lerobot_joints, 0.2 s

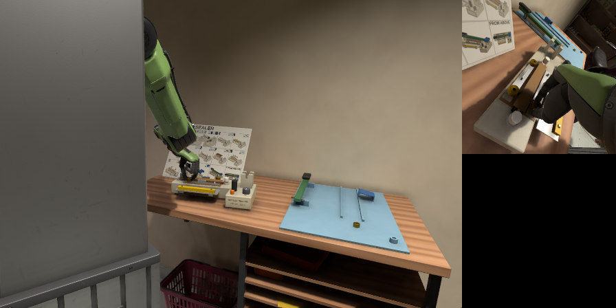R joints 21 35 66 -110 117, 407 -526 898, 0 1 -100, -73 -68 -1, 6, tips 10 32 123, 17 59 124, 7 45 63, -10 43 56. Torso joints 820. Base. Camera -594 62 1235, 76 -61 -20, -62 -78 4
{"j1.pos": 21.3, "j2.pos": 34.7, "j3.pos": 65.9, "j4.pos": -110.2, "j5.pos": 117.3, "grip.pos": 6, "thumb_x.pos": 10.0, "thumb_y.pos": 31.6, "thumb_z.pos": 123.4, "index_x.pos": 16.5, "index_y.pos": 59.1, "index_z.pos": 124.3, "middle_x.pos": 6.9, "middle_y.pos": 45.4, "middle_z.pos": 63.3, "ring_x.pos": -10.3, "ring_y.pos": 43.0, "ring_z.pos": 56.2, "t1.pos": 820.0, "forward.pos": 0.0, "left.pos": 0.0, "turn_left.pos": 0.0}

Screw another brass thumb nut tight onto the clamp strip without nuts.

{"j1.pos": 23.3, "j2.pos": 34.3, "j3.pos": 62.7, "j4.pos": -111.5, "j5.pos": 120.2, "grip.pos": 0, "thumb_x.pos": 21.7, "thumb_y.pos": 66.5, "thumb_z.pos": 106.5, "index_x.pos": 22.5, "index_y.pos": 27.8, "index_z.pos": 107.0, "middle_x.pos": 6.9, "middle_y.pos": 45.4, "middle_z.pos": 63.2, "ring_x.pos": -10.3, "ring_y.pos": 43.1, "ring_z.pos": 56.1, "t1.pos": 820.1, "forward.pos": 0.0, "left.pos": 0.0, "turn_left.pos": 0.0}
